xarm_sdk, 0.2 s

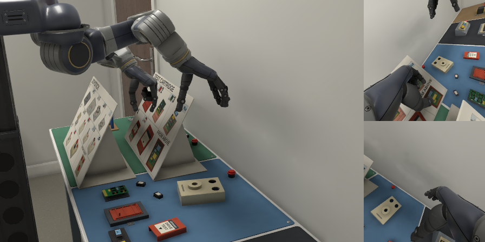R 392 -332 321, 0 0 -100, 100 0 0, 96, tips 15 -12 123, 21 106 124, 4 106 125, -13 107 122, -28 104 102. L 324 -27 235, -12 -15 -98, -82 57 1, 24, tips 15 -20 124, 16 -74 125, 6 -44 74, -10 -40 66, -22 -39 60. Base. Camera -39 -1336 666, 33 88 -34, 93 -36 -4
right.set_servo_cartesian([392.0, -331.5, 321.4, -179.9, 0.1, 90.0])
right.set_gripper_position(850)
right.move_thumb(15.0, -12.1, 123.1)
right.move_index(21.1, 105.7, 124.2)
right.move_middle(4.0, 106.3, 125.3)
right.move_ring(-12.5, 106.7, 121.6)
right.move_little(-28.1, 104.4, 102.2)
left.set_servo_cartesian([323.8, -27.2, 234.8, 179.3, -11.1, -124.8])
left.set_gripper_position(209)
left.move_thumb(15.3, -20.0, 124.3)
left.move_index(15.5, -73.7, 125.0)
left.move_middle(6.3, -43.5, 74.1)
left.move_ring(-9.9, -40.0, 66.2)
left.move_little(-21.6, -38.9, 59.8)
base.move(0.0, 0.0, 0.0)

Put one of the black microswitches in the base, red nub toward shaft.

right.set_servo_cartesian([392.1, -331.7, 321.5, -179.9, 0.1, 90.0])
right.move_thumb(14.9, -12.0, 123.1)
left.set_servo_cartesian([316.7, -70.0, 203.4, 179.5, -11.6, -132.4])
left.set_gripper_position(213)
left.move_thumb(15.1, -20.2, 124.4)
left.move_index(15.5, -73.8, 125.1)
left.move_middle(6.3, -43.5, 74.2)
left.move_little(-21.4, -38.9, 60.0)
base.move(0.1, 0.0, 0.0)
